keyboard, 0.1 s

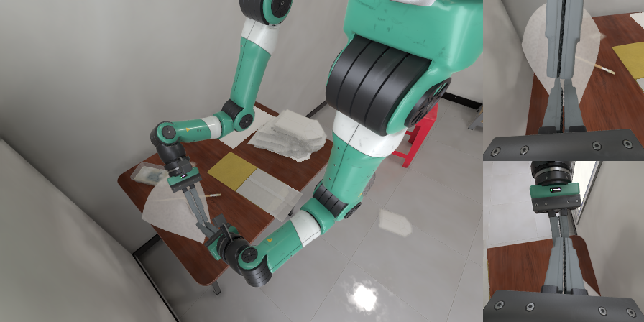R -120 561 286, 37 70 -62, -86 0 -51, 2. L -131 617 295, -61 50 62, 71 0 70, 2. Base. Camera 1456, -2 75 66, 100 2 0

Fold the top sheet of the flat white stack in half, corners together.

L> z3
